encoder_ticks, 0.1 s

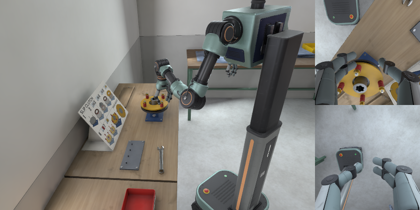R joints -8 28 121 29 -109 104, 362 -322 1040, 0 0 -100, 0 -100 0, 22, tips 0 -20 145, 12 19 146, -12 19 147. L joints -4 27 117 29 -109 -82, 381 329 1039, 0 -1 -100, 8 100 -1, 46, tips 0 32 146, 12 -31 147, -12 -31 146. Torso joints 931. Base. Camera -561 1053 1699, 70 -51 -50, -60 -80 -4
1958,2361,3424,2380,804,3236,22,0,-20,145,12,19,146,-12,19,147,1998,2355,3379,2379,802,1115,46,0,32,146,12,-31,147,-12,-31,146,931,0,0,2048

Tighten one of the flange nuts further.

1959,2359,3422,2379,803,3235,22,0,-20,145,12,18,146,-12,19,147,1961,2358,3420,2382,799,1134,46,0,32,146,12,-31,147,-12,-32,146,931,0,0,2048
